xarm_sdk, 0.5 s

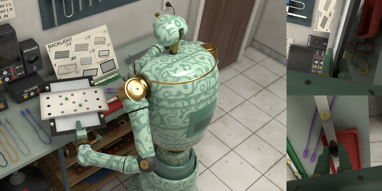R 401 23 60, 31 0 -95, -95 0 -31, 17. L 302 412 111, 93 -37 0, 0 1 -100, 7. Base. Camera -702 911 1314, 55 -50 -67, -63 -77 6
right.set_servo_cartesian([400.5, 23.4, 60.0, -162.0, 0.0, -89.9])
right.set_gripper_position(130)
left.set_servo_cartesian([302.2, 412.2, 111.4, -90.0, 0.7, -111.7])
left.set_gripper_position(52)
base.move(0.0, 0.0, 0.0)

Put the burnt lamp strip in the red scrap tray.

right.set_servo_cartesian([400.4, 22.7, 60.2, -162.0, 0.1, -89.9])
right.set_gripper_position(0)
left.set_servo_cartesian([302.2, 411.2, 113.3, -88.7, 0.7, -111.7])
left.set_gripper_position(0)
base.move(0.0, 23.2, 0.0)
